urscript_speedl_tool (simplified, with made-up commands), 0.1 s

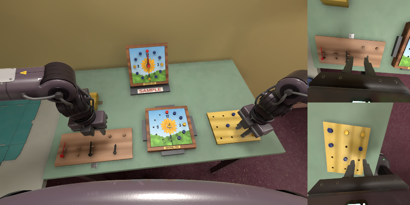R 366 586 250, -1 100 0, 31 0 -95, 24. L -217 547 227, 0 100 0, 99 0 10, 32. Base. Head 0 56. Camera 658, 0 83 56, 100 0 0

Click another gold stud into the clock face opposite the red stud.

right: speedl(in_tool([0.209, 0.058, 0.014, 0.00, 0.00, 0.00]), a=5)
right: rq_move(199)
left: speedl(in_tool([0.000, 0.000, 0.000, 0.00, 0.00, 0.00]), a=5)
left: rq_move(181)
set_base([0.000, 0.000, 0.00])
set_head([0.00, 0.00])
